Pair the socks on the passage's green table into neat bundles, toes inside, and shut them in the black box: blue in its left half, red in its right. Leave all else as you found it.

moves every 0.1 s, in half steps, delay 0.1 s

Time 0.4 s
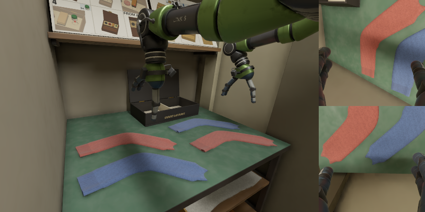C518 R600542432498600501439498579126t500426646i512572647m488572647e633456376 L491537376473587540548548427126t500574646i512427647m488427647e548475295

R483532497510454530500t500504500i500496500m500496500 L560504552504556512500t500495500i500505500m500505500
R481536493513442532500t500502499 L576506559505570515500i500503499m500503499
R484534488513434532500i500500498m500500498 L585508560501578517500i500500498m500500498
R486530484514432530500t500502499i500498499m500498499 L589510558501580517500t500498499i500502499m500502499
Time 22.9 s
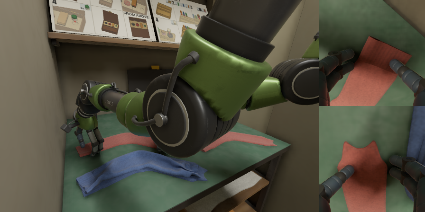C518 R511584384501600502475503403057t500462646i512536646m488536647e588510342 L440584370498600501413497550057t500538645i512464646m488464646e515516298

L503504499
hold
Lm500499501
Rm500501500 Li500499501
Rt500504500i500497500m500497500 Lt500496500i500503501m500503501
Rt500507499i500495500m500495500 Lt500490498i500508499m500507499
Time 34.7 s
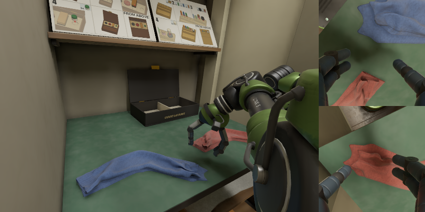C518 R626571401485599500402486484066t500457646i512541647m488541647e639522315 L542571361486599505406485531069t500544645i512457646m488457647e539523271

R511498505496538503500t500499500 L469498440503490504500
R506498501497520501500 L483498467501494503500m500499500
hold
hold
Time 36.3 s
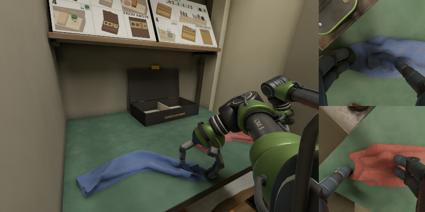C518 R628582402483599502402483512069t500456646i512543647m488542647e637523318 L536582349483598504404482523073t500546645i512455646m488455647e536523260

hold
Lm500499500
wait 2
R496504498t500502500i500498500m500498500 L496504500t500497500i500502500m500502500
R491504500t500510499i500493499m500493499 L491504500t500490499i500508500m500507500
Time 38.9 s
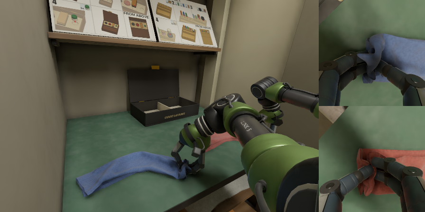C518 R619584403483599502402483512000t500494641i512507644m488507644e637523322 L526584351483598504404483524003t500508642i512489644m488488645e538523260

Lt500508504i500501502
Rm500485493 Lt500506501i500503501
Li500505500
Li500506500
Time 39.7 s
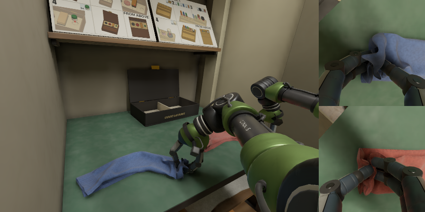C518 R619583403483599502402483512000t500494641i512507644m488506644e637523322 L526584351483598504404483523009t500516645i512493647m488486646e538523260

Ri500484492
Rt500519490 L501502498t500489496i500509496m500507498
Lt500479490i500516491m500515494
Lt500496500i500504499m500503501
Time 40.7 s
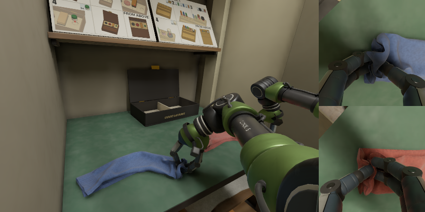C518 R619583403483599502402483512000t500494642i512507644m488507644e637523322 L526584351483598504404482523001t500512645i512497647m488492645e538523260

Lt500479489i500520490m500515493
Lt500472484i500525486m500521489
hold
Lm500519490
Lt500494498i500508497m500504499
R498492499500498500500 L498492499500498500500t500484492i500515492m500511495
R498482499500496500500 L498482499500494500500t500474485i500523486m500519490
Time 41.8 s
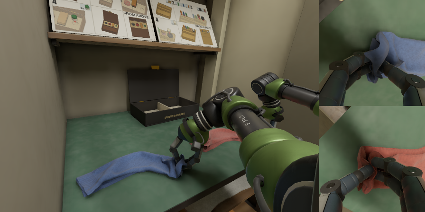C518 R618578403483599501402483508000t500494642i512507644m488506644e637523322 L525579351483599504403483518000t500512644i512498647m488494645e538523261

R451422514510474503500 L448420510498474499500
R433426518513470506500 L431424513498470499500
R414440524513468506500 L413438517498468499500
R402454527511468505500 L400454517500468500500
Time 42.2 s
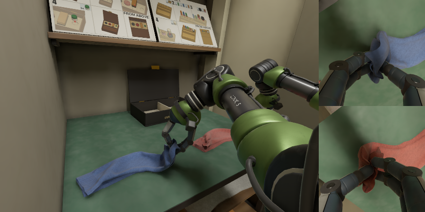C518 R610565406481598504402482492000t500494642i512507644m488506644e636523325 L517565353484599501401484504000t500512644i512498647m488495645e540523266

R393476509507470504500 L392476502500470500500
R390496488504474502500 L388496482500472500500t500475486
R392512466502478501500 L391512464500474500500
R397524456497480501500 L395524455500474500500
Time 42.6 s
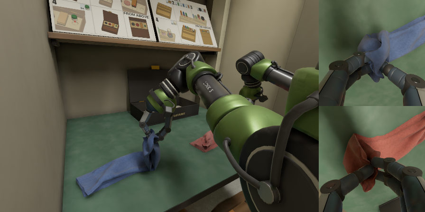C518 R592560409479598505405481474000t500494642i512507645m488506644e633523332 L499560355486599498402486485000t500512644i512498647m488495645e539523275

R405534457496484498500 L405536457502478501500
R415546464493488496500 L416546463502480501500
R431554472493494492500 L432554471499484502500
R448556479491498491500 L449558477499486502500
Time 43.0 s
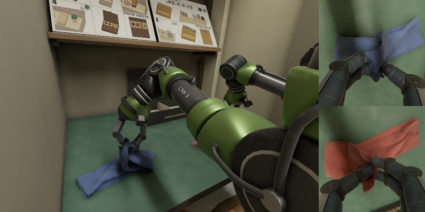C518 R574566402480598501408482464000t500494642i512507645m488506644e629523335 L481566348487599496405487472000t500512644i512498647m488495645e538523276

R463554484491502491500 L465556485
R477550488493504492500 L477552488
R486540493 L488540492
R496528496 L494528495i500522487
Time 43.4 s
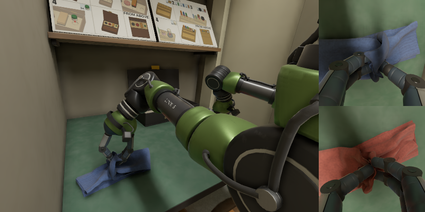C518 R566576400486599496407485465000t500494642i512507645m488506644e623522339 L473576345487599495407486466000t500512644i512498647m488495645e537523277

R495514497t500510494i500491496m500492496 L496514496t500483491i500512492m500509494
R495504497t500492501i500508500m500509501 L494504495t500502499i500491499m500491500
R491496496t500477504i500521502m500522503 L491496496t500517501i500481500m500477502
R492494494t500473504i500524502m500525502 L491494496t500521502i500473500m500475502
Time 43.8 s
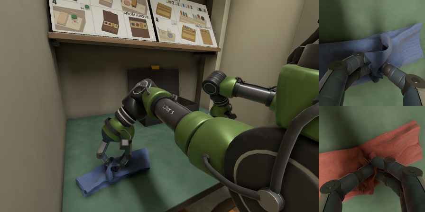C518 R565579399487599495407486466000t500494641i512508644m488507644e622522339 L472579344487599495407486466000t500512644i512496646m488493645e537523277

R494494495 Lt500520501i500475500m500479501
Rt500491500i500508500m500509500 Lt500509500i500486500m500490500
Rt500498500i500502500m500502500 L501498498t500502500m500497500
L501498498
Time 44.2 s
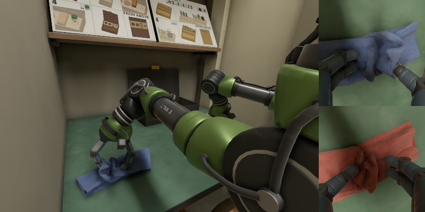C518 R564579398487599495407486466045t500468645i512530646m488531646e621522340 L470579344487599495407486466046t500533645i512470646m488469647e537523277

Lm500501500
hold
hold
R503500499
L503498499
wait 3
R503486499501498503500t500499500i500501500m500501500 L503486499m500499500
R503470499503496504500t500498500i500502500m500503500 L503472499t500502500i500498500m500498500
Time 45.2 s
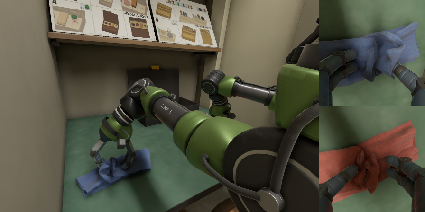C518 R564579398487599495407486466045t500468645i512530646m488530646e621522340 L470579344487599495407486466045t500532645i512469646m488469647e537523277

R503446499506492510500 L503448499
R510434503509490513500t500499500i500501500m500501500 L507432504t500501500i500499500m500499500
R542448523502496510500 L539446524498500504500
R577474547494504504500 L577472547496500507500
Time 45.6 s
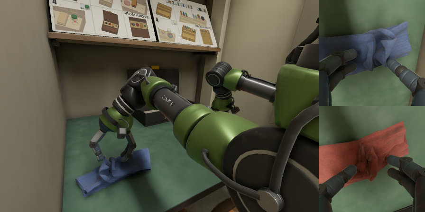C518 R565570399481598498410482461048t500467645i512532646m488532646e624522338 L471570345486599495407486466048t500533645i512468646m488468647e537523277

R601494566489508499500t500504500i500497500m500497500 L604494565496500509500t500496500i500503500m500503500
R607504569490508497500t500501500i500499500m500498500 L608502567496500507500t500499500i500500501m500501500
R589504555494504499500t500504500i500497500m500497500 L590504556497498505500t500495499i500503499m500504499
R564504537t500499500i500500501m500500501 L565502539t500501500i500500501m500499500
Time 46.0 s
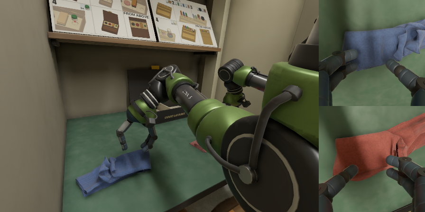C518 R581569409481598493408479466044t500469645i512531646m488531646e627522338 L488568355481598493408480466045t500531645i512469647m488469647e537523281

R536502518 L537502520i500501500m500499500
R517500506i500501500m500501500
R504498500
hold
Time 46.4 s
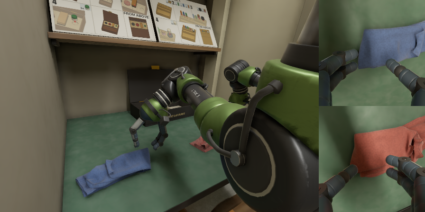C518 R588569413480598492408479466045t500468645i512530647m488531647e628523339 L494569359480598493408479466045t500532645i512470647m488469646e538523284

hold
L501498498
hold
R503500499500498500500 L501500498
R504504502500492500500 L500504500
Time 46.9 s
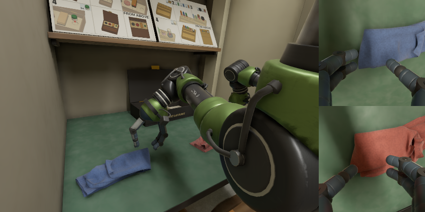C518 R588569413481598493408479466045t500468645i512531647m488531647e628523339 L494569359481598493408479466045t500532645i512470647m488469646e538523284

R507512504500482500500 L498512504500498500500
R510518507500472500500 L497518505500494500500
R512526508500464500500 L497524505500492500500
R511530510502460501500 L499530506500492500500
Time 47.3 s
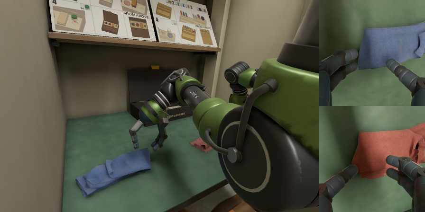C518 R589571414482598490413479456045t500468645i512531647m488531647e629523339 L494571360481598492409479464045t500532645i512470647m488469646e537523285

R510532507502458501500 L499532506500492500500
R509534504502458501500 L500534504502492501500
R505534503502464501500 L499534502502492501500
R502536501500476500500 L500536500
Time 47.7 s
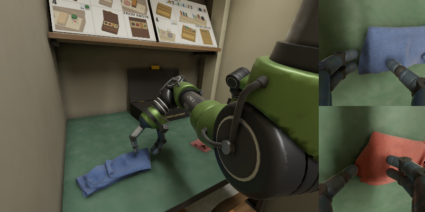C518 R591577416484598486427479435045t500468645i512531647m488531647e630523337 L494577361481598491411479459045t500532645i512470647m488469646e537522288

R500532500 L500534500
R500524500 L501526498
R499516497t500504499i500497499m500497499 L499516497t500499500i500501500
R496508494502500501500t500516496i500488497m500488497 L496508496t500492498i500506498m500506499
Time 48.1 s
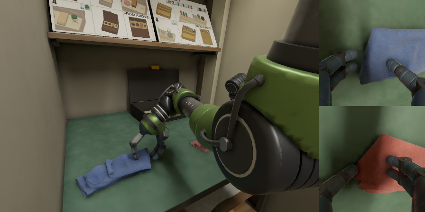C518 R591583416486598485432479430045t500469645i512531647m488531647e630523337 L494583361481598491412479458045t500532645i512470647m488469646e537522289

R493508487t500525492i500480495m500480495 L490504493t500485496i500512497m500511498
R491506487t500527490i500479494m500479494 L487506491t500476492i500519495m500519495
R490502488t500521492i500481495m500481495 L487504491t500478492i500518495m500519495
R492498489t500513495i500486496m500486496 L488500492t500480492i500518495m500518495
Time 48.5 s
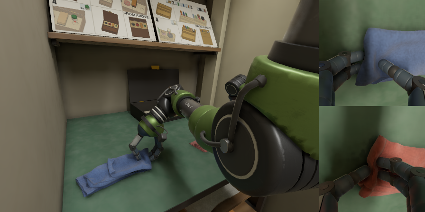C518 R589584414485598485432479430003t500493637i512513642m488513642e630523336 L492584360481598491412479458015t500514640i512483643m488482643e536522289

R492498489t500509497i500488497m500488497 L490500493t500486495i500514496m500514496
R493498487t500510497i500488497m500488497 L490498493t500489497i500512497m500512497
R493498487t500512496i500488496m500487496 L490498493
R491498487t500513495i500488495m500486495 L488498492t500487495i500513496m500512497
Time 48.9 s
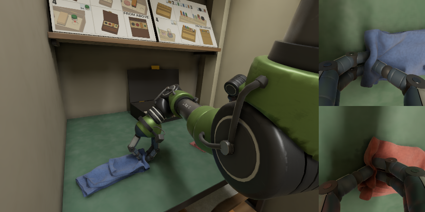C518 R588583413485598485432479430000t500494639i512508643m488510643e630523336 L490584359481598491412479458000t500507639i512490643m488490642e536522288

R490498488t500514493i500487494m500486494 L488500492t500486494i500514495m500513496
R490498488t500515493i500486494m500485494 L487498491t500486493i500515494m500514495
R492498489 L490498493t500485492i500516493
R495496493 L494498495t500484492m500515493
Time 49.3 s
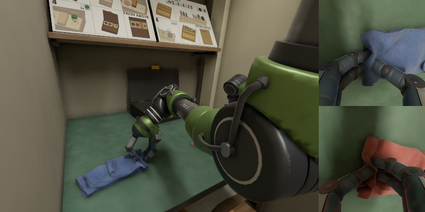C518 R586583411485598485432479430000t500495640i512508644m488510644e630523335 L488583358481598491412479458000t500507640i512491644m488490644e536522288

Rt500515492i500485493m500484492 L497498496
hold
Rt500516492 Li500516493
Lm500516493
Lt500484491i500517493
Ri500484493m500483493
R499494497m500483492 L501494498t500483491
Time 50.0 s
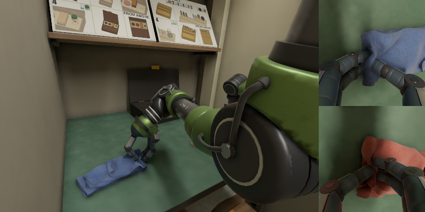C518 R586583411485598485432479430000t500495640i512508644m488510644e630523335 L488583358481598491412479458000t500506641i512491644m488491644e536522287

R499486497500502500500 L499486497500498500500
R495472493500504500500t500517491i500484492 L495470493500496500500i500517492
R487454489501506498500m500482492 L488452488501494498500
R474438480501508498500 L475438479501492498500
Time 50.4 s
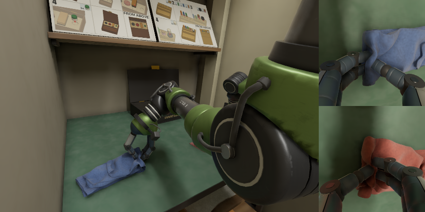C518 R585580410485598485431479431000t500495641i512508645m488509645e630523335 L487580358481598491412479457000t500507641i512491645m488491644e536522287

R455430469501512498500 L460430464501490498500
R433436455501512498500i500483492 L440434450501490498500
R416448445501512498500m500482491 L424448438501490498500
R406468438501512498500 L414470430501490498500
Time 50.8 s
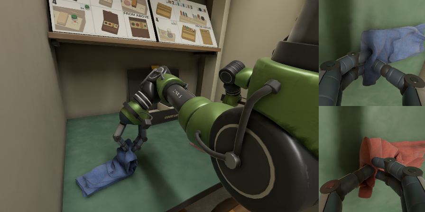C518 R577569405485598487426481435000t500495641i512508645m488509645e628523336 L479569351483598491415481452000t500506641i512491645m488491644e535522285

R401490435501514498500 L409492426500488500500
R405514435501512498500 L413512428500488500500
R411530440500512500500t500518490 L420530431500490500500
R428542451500510500500 L436542444500492500500
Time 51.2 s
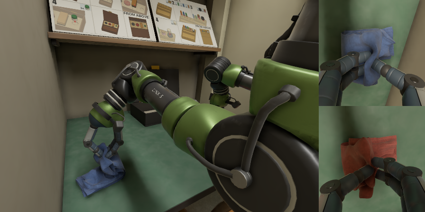C518 R559568394486599490421483441000t500495641i512508645m488509645e622522338 L463568339485598490418483446000t500506641i512491645m488491644e533523282

R449548463 L455548460
R471546477500504500500 L474544476
R486536488 L488536488
R497522496t500514492i500486493m500485492 L498522495t500486493i500514494m500513494
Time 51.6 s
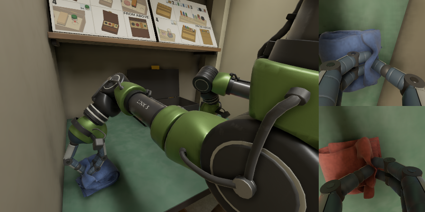C518 R550576389486599490419483444000t500495641i512508645m488509645e617521339 L455576333486599490419483444000t500506641i512491644m488491644e532523282

R504508500499500502500t500499499i500500498m500498498 L504508502t500500499i500501499m500500499
R507498504t500482504i500516502m500514501 L507498504500498500500t500517504i500485502m500486502
R509494504t500476505i500521502m500519502 L509494504t500523504i500480502m500480502
Rt500474504i500522502m500521502 L507494504t500524504i500480502m500480502
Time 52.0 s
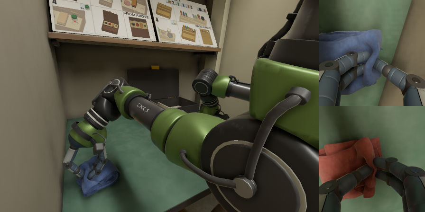C518 R550577389486598490419483444010t500487643i512514645m488514645e617521339 L455578333486598490420483443011t500513643i512486645m488486645e532523282

Rt500486502i500512501m500512501 Lt500513502i500489501m500489501
Rt500493500i500504500m500504500 Lt500504500i500496500
Rt500497500
Lt500499500
R503498499t500499500
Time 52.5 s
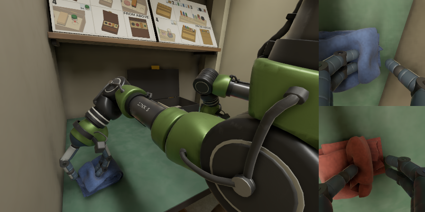C518 R551577389486598490419483444044t500468645i512529647m488529647e618521339 L456577333486598490420483443042t500530645i512471647m488471646e532523282

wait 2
Rt500501500
R502494501t500498500i500502500m500503500 L503492499t500503500i500497500m500497500
R504486502 L504484500
R505472503t500490500i500509500m500509500 L506472501t500508500i500492500m500492500
R509458504t500490500i500509500m500509500 L509458504t500509500i500491500m500491500
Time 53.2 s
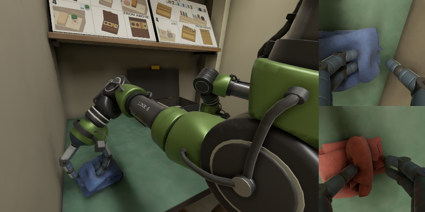C518 R551576389486598490419483444046t500467645i512530647m488531647e618521339 L456576334486599490420483443045t500532646i512470647m488470646e532523282

R511454505502500501500t500493500 L511454505t500507500i500493500
R513462506504498500500t500490500i500512500m500512500 L512460508504500497500t500512500i500488500m500487500
R513472504507496499500t500495500i500508500m500507500 L513472509505502494500t500506500i500494500m500493500
R513480506510494498500t500488500i500514500m500514500 L513478509507500490500t500512500i500487500m500487500
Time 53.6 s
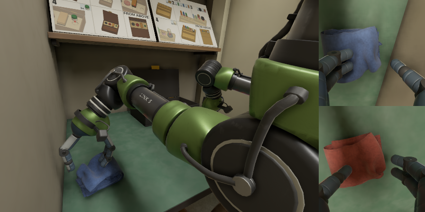C518 R552569390485599491419483444065t500457646i512540647m488540647e618521339 L457569334486599490420483443063t500541646i512461647m488461647e532523282

R511484505512494495500t500495500i500506500m500506500 L514484507508500488500t500505500i500495500m500495500
R511488505513496493500t500488500i500512500m500512500 L515486510508500488500t500512500i500488500m500488500
R511490505511496492500t500494500i500505500m500506500 L517490511508500488500t500506500i500494500m500495500
R513494506511496492500t500487500i500513500m500513500 L517492511508500488500t500512500i500487500m500488500
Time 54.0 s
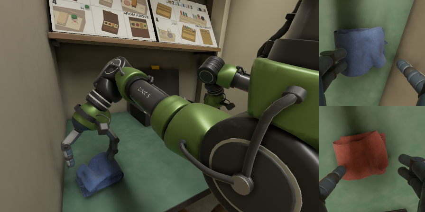C518 R554566392488599497420489440087t500448646i512551647m488551647e619522338 L460567336493600495419491442084t500551646i512451647m488450647e532523282

R511496505508498493500t500494500i500506500m500506500 L516494508507500490500t500506500i500494500m500494500
R510498503507498495500t500488499i500513499m500513499 L514496507506500492500t500512500i500487500m500487500
R506498501t500490500i500512499m500512499 L509498504t500512500i500488500m500489500
Rt500490500i500511499m500512499 Li500488500m500489500
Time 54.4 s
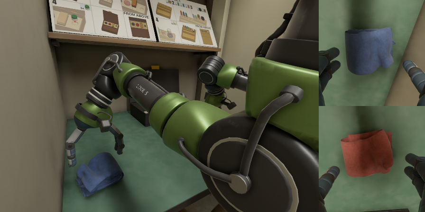C518 R556566393493600502421495439109t500436646i512562647m488562647e620522337 L463566338499600499418498442106t500562646i512439647m488439647e532523282

Rt500493500i500507500 Lt500508499i500493499m500492499
Rm500502500
Lm500498500
Lt500501500i500499500
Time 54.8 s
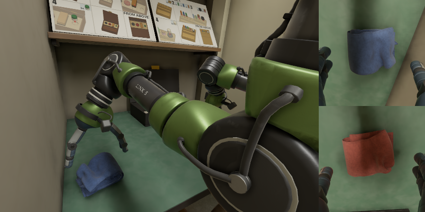C518 R556565393493600503421496438126t500425645i512575646m488574646e620522337 L463566339500600500418500442126t500575645i512427647m488427646e531523282

R502504501501502498500i500499500 L501502498500498500500
R500512504499504497500 L499510497500492500500
R499526511496506494500 L496526498500484500500
R496540516496510491500 L493542496500472500500
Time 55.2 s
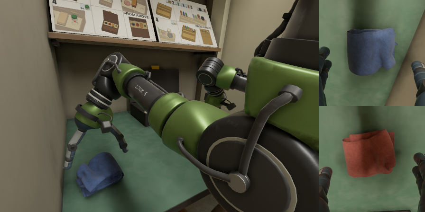C518 R556567394495600503420497439126t500425645i512574647m488574646e619522337 L463567338500600500420500440126t500575645i512426647m488426647e531522283

R496552513496510489500 L492552498500472500500
R498556508 L496554498
R501554503 L501554498500492500500
R503552499 L504552497
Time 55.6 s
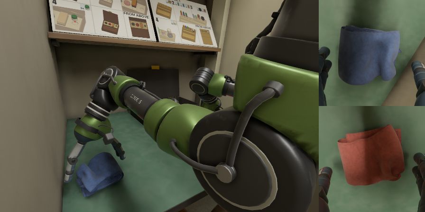C518 R556576396500600500418500443126t500425645i512574647m488574646e615520340 L461576338500600499429500430126t500575645i512426647m488426647e529522285

R503546499 L504546497
R503536499 L503534499
R501522498 L502522501
hold
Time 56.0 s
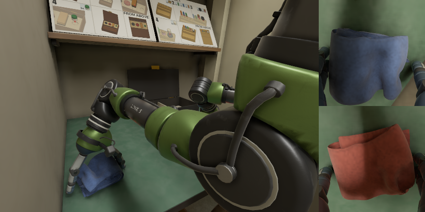C518 R556584396500600500417500444126t500425645i512574647m488574646e615520341 L462584338500600499430500429126t500575645i512426647m488426647e529522285

hold
hold
Rt500505500i500495500m500494500 Lt500494500i500505500m500505500
hold
Rt500505500i500495500 Li500505500
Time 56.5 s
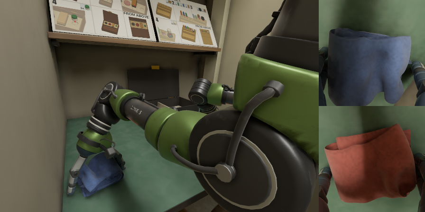C518 R556584396500600501417500444126t500427646i512571647m488571647e615520341 L462585338500600500429500429126t500572646i512428647m488428647e529522285

Rt500506501i500495501m500496501 Lt500494502i500504501m500504501
Rt500518504i500486503m500487503 Lt500483504i500514503m500514503
Rt500520503i500484503m500484503 Lt500477504i500518504m500518504
Rt500521503i500482503m500483503 Lt500470502i500523503m500524503
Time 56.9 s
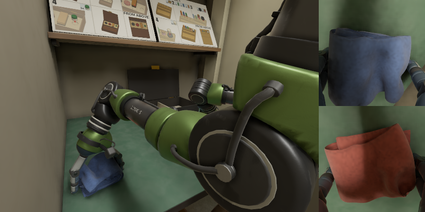C518 R555584396500600501417500443109t500438648i512564648m488564648e615520341 L462584338500600500429500429110t500563648i512435648m488435648e529522285

R503500499t500526500i500478501m500479501 L501500498t500472500i500522502m500523502
R502502501498500499500t500524498i500479500m500480500 L501504498500500500500t500477498i500520500m500520500
R502506501t500522497i500481499m500482499 Lt500481496i500518498m500518498
Rt500521493i500480496m500480496 Lt500477490i500527493m500527493
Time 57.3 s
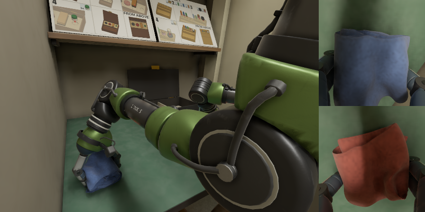C518 R556584396500600500417500444063t500463648i512544649m488544649e614520341 L462584339500600500429500429063t500534648i512454650m488454650e529522285

R503504499t500520492i500475494m500475494 Lt500486493i500523494m500522494
Rt500512494i500481495m500480495 Lt500494496i500513496m500513496
Rt500495500i500499499m500498499 Lt500511503i500495501m500495501
Rt500484504i500511502m500510502 Lt500516504i500491502m500490502
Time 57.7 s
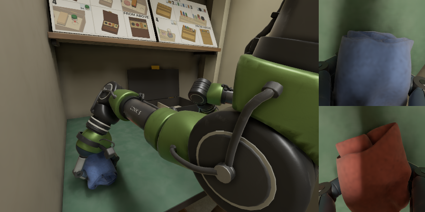C518 R555584396500600500417500444023t500482641i512522644m488522644e614520341 L461585338500600500429500429026t500519641i512476644m488476644e529522285

Rt500480504i500515502m500515502 Lt500519504i500487502m500487502
Rt500490503i500505501m500505501 Lt500506502i500496501m500496501
Rt500498501 Lt500501501
Rt500505500i500495500m500496500 Lt500495500i500504500m500504500
